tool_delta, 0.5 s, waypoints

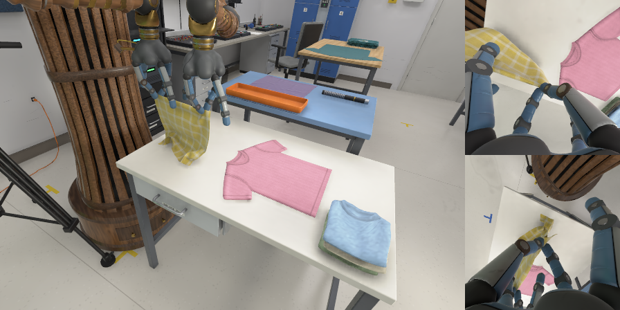R -252 317 824, 1 100 0, 76 -1 65, 0, tips 0 -7 180, 116 0 177, -1 11 180, -116 0 177. L -73 316 722, 1 100 0, 76 -1 65, 0, tips 0 6 179, 116 0 177, 0 -10 180, -116 0 177. Base. Camera 1231, 4 57 82, 100 -6 0

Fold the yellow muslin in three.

R488469457501500500501t500530480i499500500m500460470r500500500 L488469457500500500500t500474482i500500500m500539469r500500500 B500500500
